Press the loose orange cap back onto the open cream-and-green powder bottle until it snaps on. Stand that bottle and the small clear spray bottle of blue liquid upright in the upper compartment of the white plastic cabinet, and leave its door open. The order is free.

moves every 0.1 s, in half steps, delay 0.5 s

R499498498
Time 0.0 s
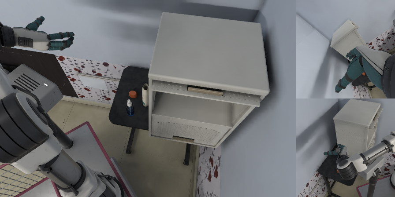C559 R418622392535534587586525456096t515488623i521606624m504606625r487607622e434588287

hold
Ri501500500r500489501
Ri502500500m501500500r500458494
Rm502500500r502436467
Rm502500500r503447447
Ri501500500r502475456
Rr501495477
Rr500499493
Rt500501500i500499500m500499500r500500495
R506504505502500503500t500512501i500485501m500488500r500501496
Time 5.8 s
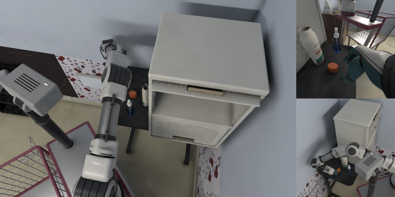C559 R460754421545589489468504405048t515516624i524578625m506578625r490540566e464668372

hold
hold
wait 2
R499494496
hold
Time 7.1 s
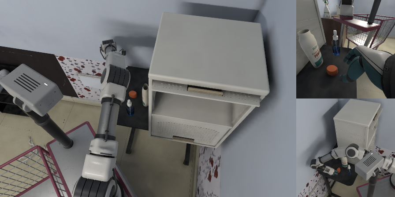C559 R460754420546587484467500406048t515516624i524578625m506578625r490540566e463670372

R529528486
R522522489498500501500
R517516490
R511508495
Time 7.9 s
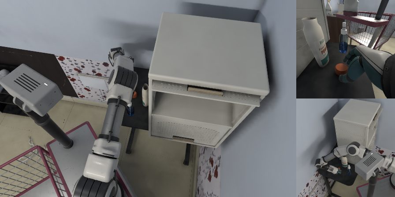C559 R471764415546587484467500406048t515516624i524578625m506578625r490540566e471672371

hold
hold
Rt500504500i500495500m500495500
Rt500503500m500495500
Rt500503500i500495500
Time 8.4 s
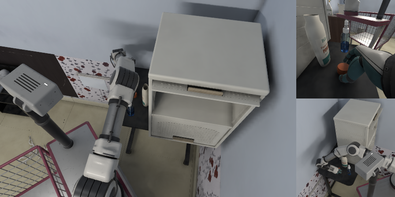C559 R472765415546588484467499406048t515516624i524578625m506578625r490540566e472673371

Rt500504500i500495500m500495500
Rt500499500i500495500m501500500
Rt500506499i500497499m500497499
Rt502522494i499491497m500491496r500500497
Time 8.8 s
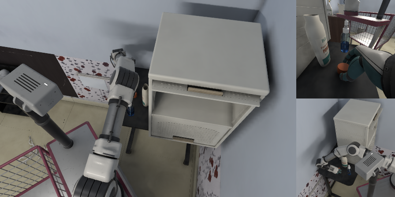C559 R472765415546588484467499406037t515521624i524573625m506573625r490540566e472673371

Rt503536487i498486495m499484494
Rt504538484i498482494m499483492r500500497
R500486497t504537485i497481494m499481493r500500497
R499464496502498499500r500500497
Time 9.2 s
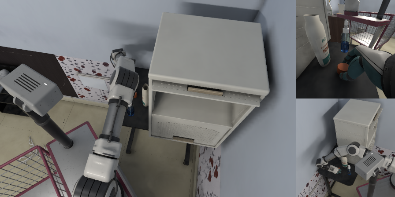C559 R472765415546588484467499406031t515522625i524568626m506569625r490540566e472673371

R501450494502490499500
R501450492500478500500r500501497
R505456489498468501500
R505458486500464500500
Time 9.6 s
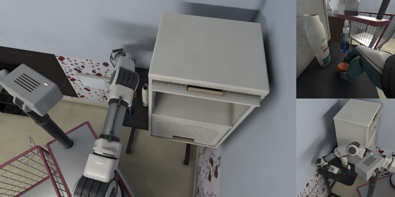C559 R472765415546588484467499406027t515526624i524568625m506568625r490540563e472673371

R505458486500462500500m500482492r500501497
R505458486499460498500
R502458486499460498500
R501456484500462500500t503537484r500501499
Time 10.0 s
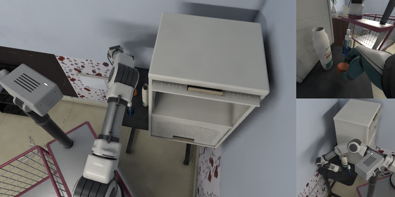C559 R473756414547588489478500403027t515526624i523568625m505567625r490541560e472665370

R498452484500462500500
R497452482500462500500
R496452481500460500500
R499452478500462500500
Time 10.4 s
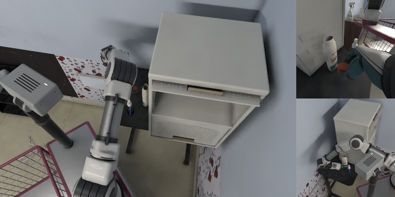C559 R474748412549587502506500400027t516526624i523568625m505567625r490542556e471653366

R498452477499462498500
R500452476499462498500
R503454473500460500500
R506456471500462500500
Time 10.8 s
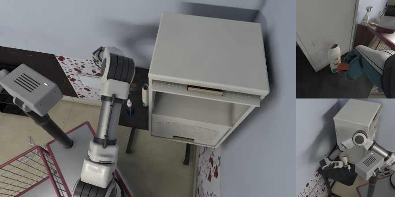C559 R474739409546587516534500406027t515526624i523568625m505567625r490543556e471640360

R510458470500462500500
R515460469500462500500
R523464471500462500500
R530468470500462500500
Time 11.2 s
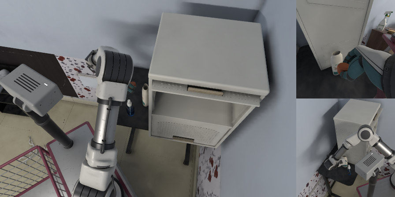C559 R474730405540587528559499420027t515526624i523568625m505567625r490543556e470626351

R538476470500462500500
R540482471500460500500
R543492474500462500500
R541500478500464500500
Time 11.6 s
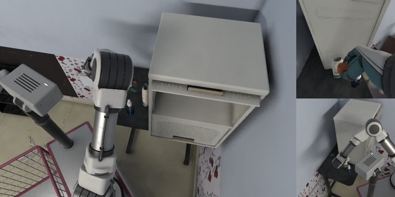C559 R476722399530587538580499440027t515526624i523568625m505567625r490543556e472614338

R534504482500472500500t502536485
R523504488500480500500
R511502492500488500500
hold
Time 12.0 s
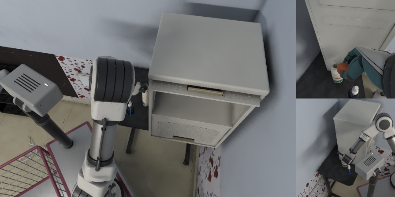C559 R484718394518587545594499465027t515526624i523568625m505567625r490543556e474603324

hold
hold
hold
hold
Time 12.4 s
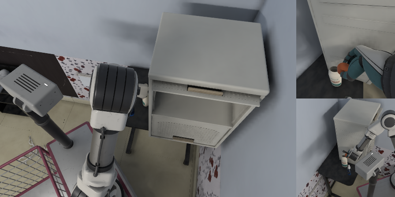C559 R490719391509588547599500483027t515526624i523568625m505568625r490543556e476599316

hold
hold
R498498501
R497498502
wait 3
R502500516
R506504535497502500500
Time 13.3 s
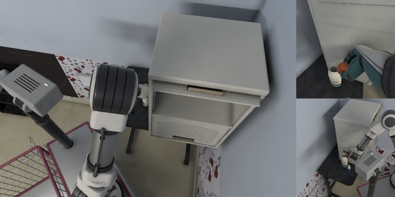C559 R490719391508588548599499484027t515526624i523568625m505568625r490543556e477599315

R509506546494502499500
R507506544494502499500
R504510529497502500500
R502514516
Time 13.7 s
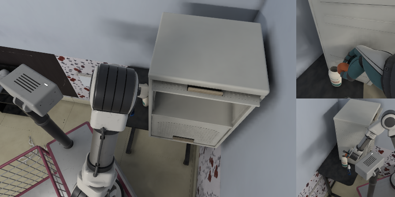C559 R490719391508588548599499484027t515526624i523568625m505568625r490543556e477599315

R501516504
R500516500
R499518498
R499524498
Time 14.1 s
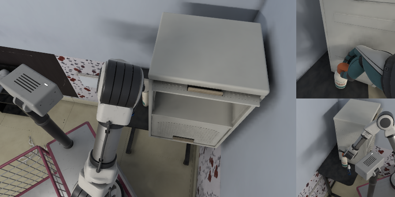C559 R492721400509589544599499483027t515526624i523568625m505568625r490543556e479603321

R497524500
R496518498
R497518500
Rt504537485
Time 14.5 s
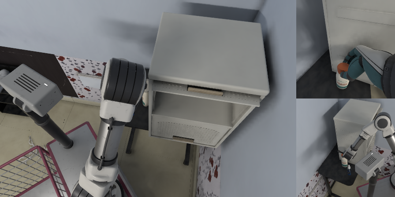C559 R493724402510589544598498482027t515526624i523567625m506567624r490543556e481606325

hold
hold
R496506501t501520494i499490497m500490497
R496498501t499500500i500499500m500499500
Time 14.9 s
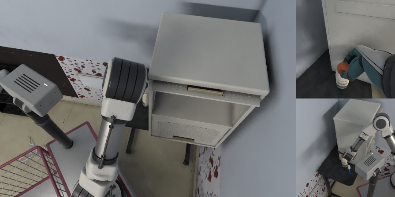C559 R493727402510589545598498482027t515526624i523568625m506568625r490543556e481608327

R497498502t500498500i500502500m500502500
R497498500t500496500i500504500m500504500
R497498500t500490500i500511500m500511500r500499502
R497494500t500489500i500511500m500512500r500499505
R496484495t500494500i500506500m500508500r500499506
R499474488m500506500r500499506
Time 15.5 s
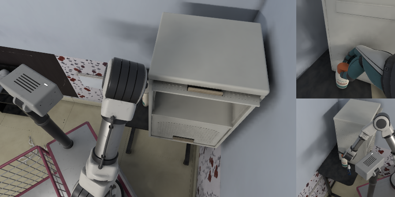C559 R493726402509589544598498482029t515524624i524568625m506568625r490543556e481608327

R498464484i500498500m501505500r500499505
R497458482t500501500r500499504
R498462484i500499500
R500474490
